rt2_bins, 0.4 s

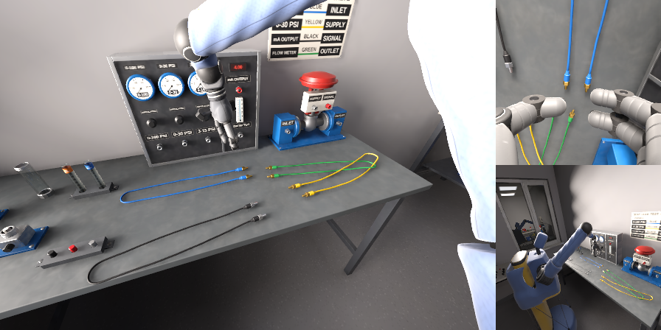R 773 26 165, 6 -19 -98, 94 33 -1, 28, tips 0 -27 159, 15 24 160, -15 24 160. Base. Head -3 36. Camera 144 -7 522, 80 -4 -59, -5 -100 0

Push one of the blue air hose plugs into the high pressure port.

0 150 105 106 125 126 106 213 128 128 128 128 128 128 128 128 128 128 128 128 128 128
